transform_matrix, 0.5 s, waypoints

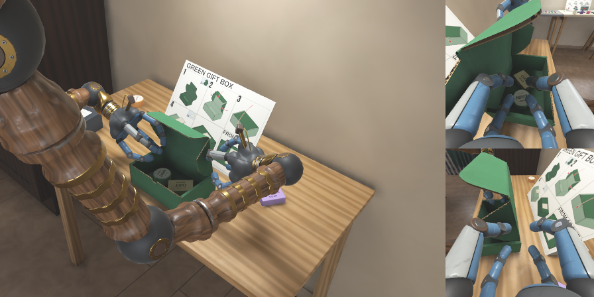R 697 -132 154, 17 85 -49, 67 -47 -58, 60, tips 0 -38 177, 42 0 179, 0 42 179, -42 0 179. L 640 92 119, 13 -90 -41, -67 -38 64, 43, tips 0 31 179, 31 0 179, 0 -31 179, -32 0 179. Base. Camera -106 -717 943, 65 47 -60, 62 -78 7
right matrix: 0.724 0.669 0.168 0.697 0.232 -0.466 0.854 -0.132 0.650 -0.579 -0.493 0.154; gripper: 0.060; thumb: 0.000 -0.038 0.177; index: 0.042 0.000 0.179; middle: 0.000 0.042 0.179; ring: -0.042 0.000 0.179
left matrix: 0.735 -0.665 0.131 0.640 -0.187 -0.385 -0.904 0.092 0.652 0.640 -0.407 0.119; gripper: 0.043; thumb: 0.000 0.031 0.179; index: 0.031 0.000 0.179; middle: 0.000 -0.031 0.179; ring: -0.032 0.000 0.179
base: 0.000 0.000 0.000

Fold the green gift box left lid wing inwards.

right matrix: 0.691 0.720 0.070 0.704 0.320 -0.392 0.863 -0.083 0.648 -0.573 -0.501 0.144; gripper: 0.037; thumb: 0.000 -0.027 0.179; index: 0.028 0.000 0.179; middle: 0.000 0.027 0.179; ring: -0.028 0.000 0.179
left matrix: 0.733 -0.668 0.129 0.640 -0.175 -0.368 -0.913 0.090 0.657 0.647 -0.387 0.110; gripper: 0.058; index: 0.032 0.000 0.178; middle: -0.011 -0.046 0.183; ring: -0.038 -0.011 0.180
